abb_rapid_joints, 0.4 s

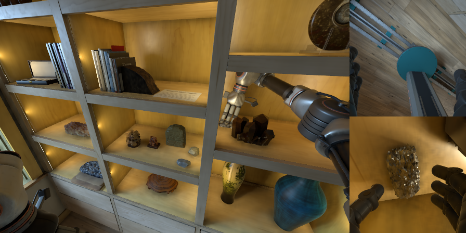R joints 105 45 -97 40 -74 98 34, 684 -453 1146, 6 21 -98, -80 60 8, 66, tips 0 -43 145, 23 41 146, 0 41 146, -23 40 146. L joints 103 57 -101 128 -85 80 -19, 384 213 1015, 5 -9 -99, 1 -100 9, 126, tips 0 76 145, 23 -74 147, 0 -74 147, -23 -74 147. Torso joints 706. Base. Camera 139 -25 1468, 87 -24 -43, -27 -96 0
T_ROB_R: MoveAbsJ [105.1,45.1,-96.6,39.7,-73.8,98.2,33.8], vmax, fine, tool0;
T_ROB_R: g_MoveTo 65.6;
T_ROB_R: Set_thumb [0.0,-42.8,144.9];
T_ROB_R: Set_index [23.0,40.7,146.4];
T_ROB_R: Set_middle [0.0,40.5,146.4];
T_ROB_R: Set_ring [-23.0,40.4,146.4];
T_ROB_L: MoveAbsJ [103.0,57.0,-101.0,128.5,-85.4,79.6,-18.6], vmax, fine, tool0;
T_ROB_L: g_MoveTo 126.1;
T_ROB_L: Set_thumb [0.0,75.7,144.9];
T_ROB_L: Set_index [23.0,-74.1,146.5];
T_ROB_L: Set_middle [0.0,-74.1,146.5];
T_ROB_L: Set_ring [-23.0,-74.1,146.5];
Set_torso [706.4];
Set_base [0.0,0.0,0.0];

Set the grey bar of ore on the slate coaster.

T_ROB_R: MoveAbsJ [105.2,45.0,-97.0,40.2,-74.4,98.2,33.7], vmax, fine, tool0;
T_ROB_R: g_MoveTo 66.0;
T_ROB_R: Set_thumb [0.0,-42.4,144.9];
T_ROB_R: Set_index [23.0,41.0,146.4];
T_ROB_R: Set_middle [0.0,40.9,146.4];
T_ROB_R: Set_ring [-23.0,40.8,146.5];
Set_base [-0.1,-0.1,0.0];
